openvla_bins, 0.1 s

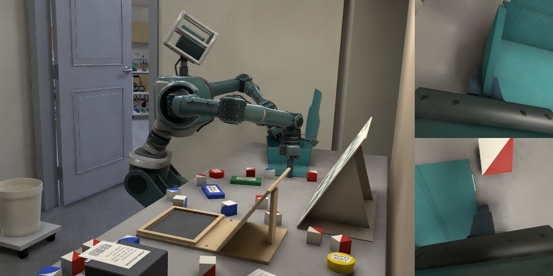R 315 140 1629, -2 98 19, -3 19 -98, 0. L 374 46 2039, 45 88 12, -12 19 -97, 9. Base. Camera 1218, 3 -98 -19

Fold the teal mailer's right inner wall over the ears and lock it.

128 125 129 128 131 117 5 128 128 128 128 128 128 0 128 128 128
